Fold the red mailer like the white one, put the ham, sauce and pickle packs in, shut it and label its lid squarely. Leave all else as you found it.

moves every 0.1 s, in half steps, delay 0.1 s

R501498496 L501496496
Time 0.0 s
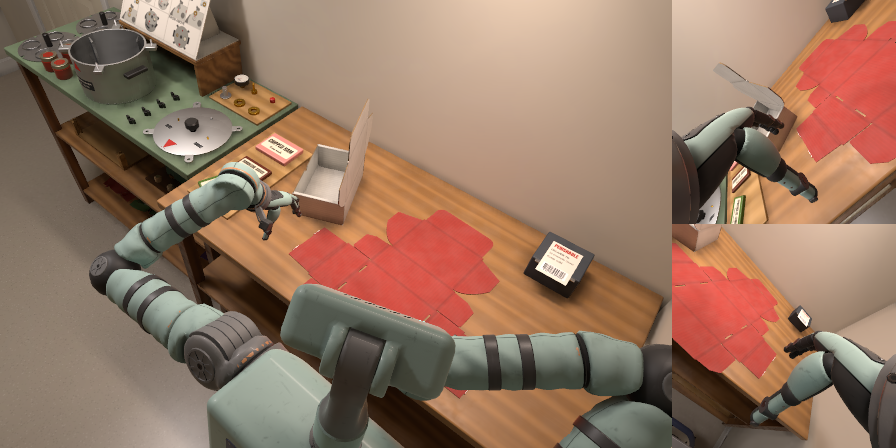C548 R548693346500600500566500575080t513490603i518589604m503590605e605635314 L477704435500600500434500425081t513510603i518411604m503411605e402692390

B499504499
B497515497
B493529495
B490541493
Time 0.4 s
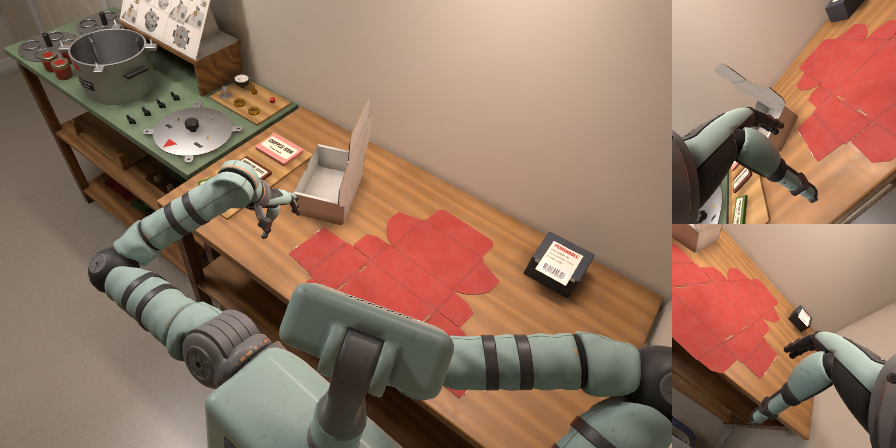C548 R545694348499600500566501575080t513490603i518589604m503590605e599635316 L475703437499600500434500425081t513510603i518411604m503411605e397692394

B489549492
R489496504 B488554491
L500498500 B488555491
B488552491
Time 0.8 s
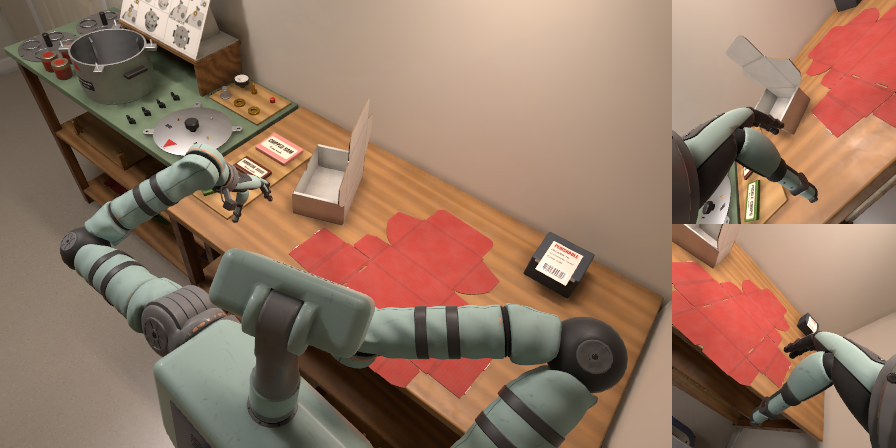C548 R525693358500600500568500573080t513490603i518589604m503590605e583635323 L457704449500600500432500427081t513510603i518411604m503411605e383693404

B490545492
B493533494
B496520497
hold
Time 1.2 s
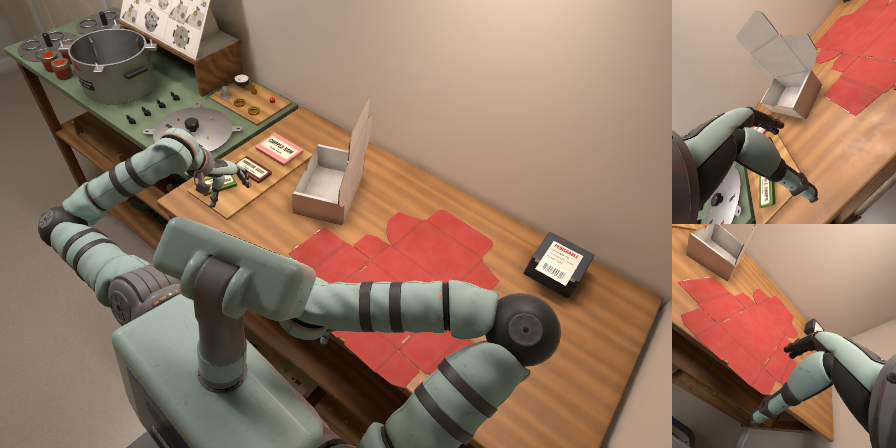C548 R510693367500600499570500572080t513490603i518589604m503590605e567635330 L444705459500600499430500428081t513510603i518411604m503411605e368692417

hold
hold
hold
hold
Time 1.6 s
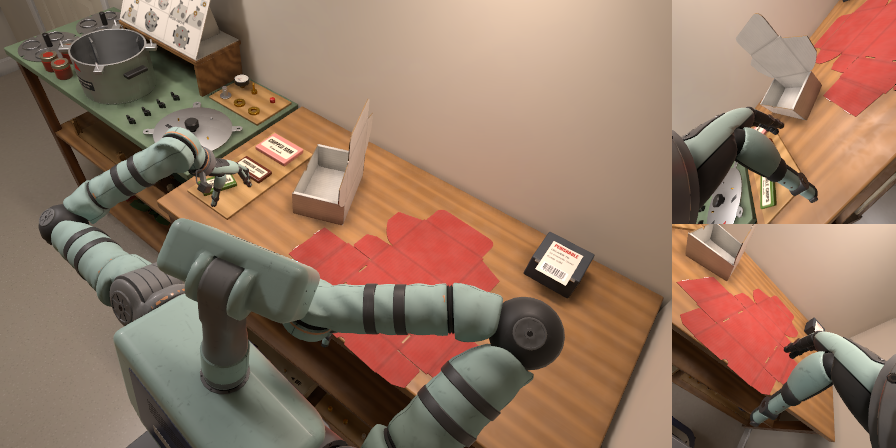C548 R512693366499600500570500572080t513490603i518589604m503590605e566636330 L446704458500600500430500428081t513510603i518411604m503411605e367692418

hold
hold
hold
hold
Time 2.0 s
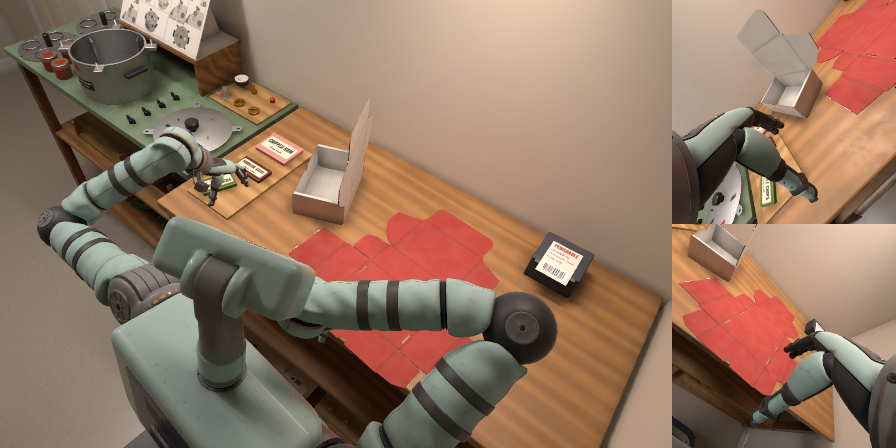C548 R510693367500600500570500572080t513490603i518589604m503590605e565635331 L444704459500600500430500428081t513510603i518411604m503411605e367692418

R501492496e493484493 L501490496e494486497
R496478497e485454481 L496476497e487458491
R495462495e481434472 L495460495500500498500e486434489
R495450493502500498500e482426468 L495450493e486422489
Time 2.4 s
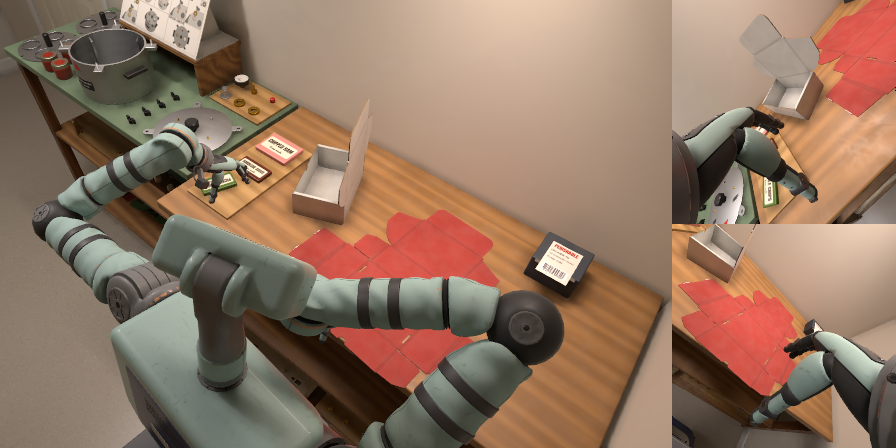C548 R511690366500600500570500572080t513490603i518589604m503590605e563630329 L445701459500600500430500428081t513510603i518411604m503411605e365688417

R499444494e482428466 L499444494e491420494
R503446496e486436469 L503444496e494426497
R504452499e489446475 L502452498e496438497
R502460500e489452484 L502460500e496448497
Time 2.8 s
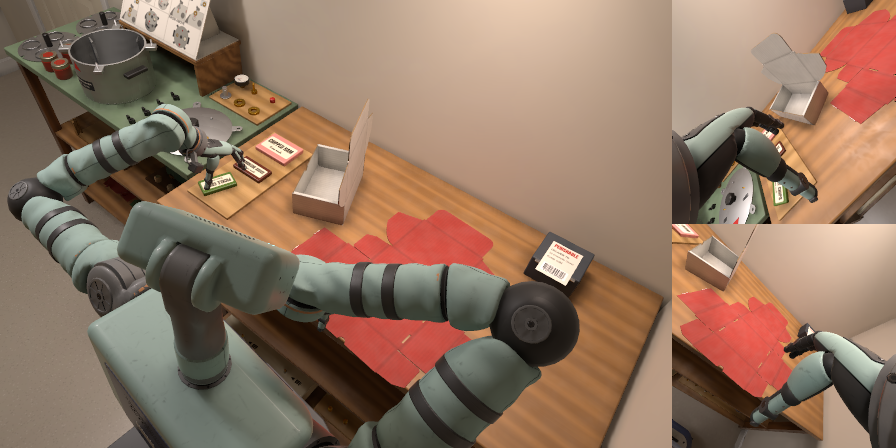C548 R510678366501600500570499572080t513490603i518589604m503590605e560614321 L444689458501600500430500428081t513510603i518411604m503411605e363671415

R500464500e490454488 L500464500e496450497
R500462498e490454488 L500462498e496450497
R501460496e491452486 L501458496e498448498
R501464496500500502500e492454490 L501464496e498450498
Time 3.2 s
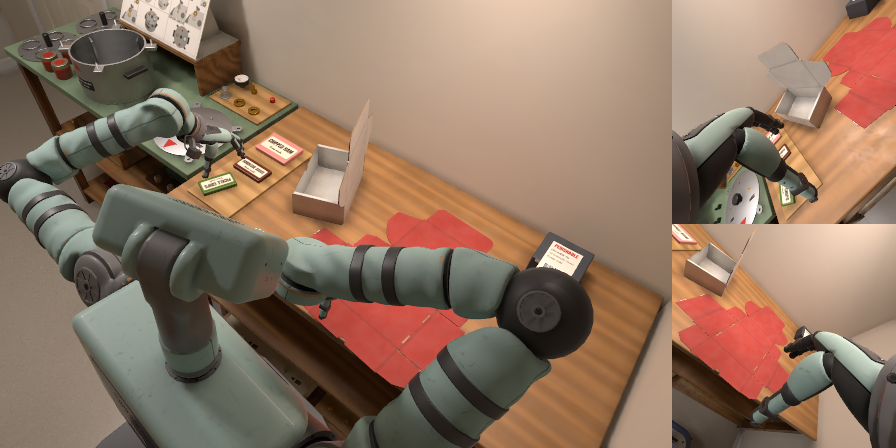C548 R510670366501600500570499572080t513490603i518589604m503590605e557604317 L444681459501600500430500428081t513510603i518411604m503411605e362659415

R503480496e493464497 L500480498e496460497
L500492498500500502500e500482500
L500498498e504498503
Le500502500
